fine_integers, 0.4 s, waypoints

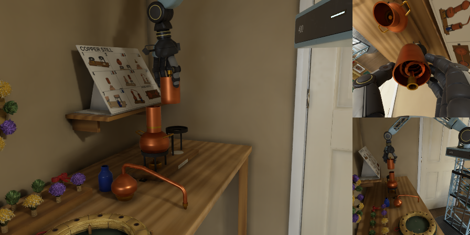R 555 -573 1153, -10 -9 -99, 57 -82 2, 77, tips 0 -50 175, 30 41 178, 0 50 178, -30 39 178. Camera 366 659 1227, 13 -97 -18, -99 -13 -2
55463,-57293,115269,29371,9134,-1896,7672,0,-4992,17546,3034,4111,17797,0,5011,17798,-3034,3936,17771

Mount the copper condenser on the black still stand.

54253,-63596,107915,29972,6968,-2018,6231,0,-2112,16949,3034,2559,17500,0,3049,17514,-3034,2589,17476
